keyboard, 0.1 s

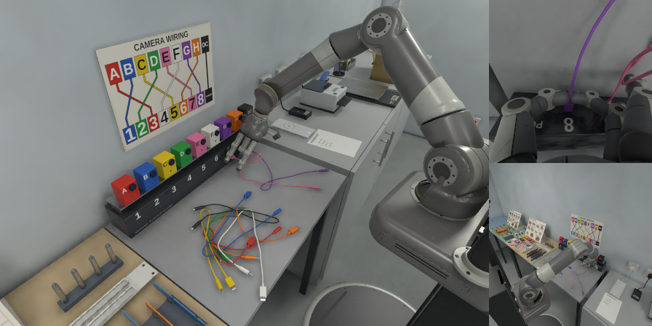R 12 678 978, -28 96 6, -49 -9 -87, 0, tips 0 -13 155, 30 102 173, 0 8 158, -30 103 173. Base. Camera 1558, 0 60 80, 100 -1 0

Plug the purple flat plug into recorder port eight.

> a1 s1
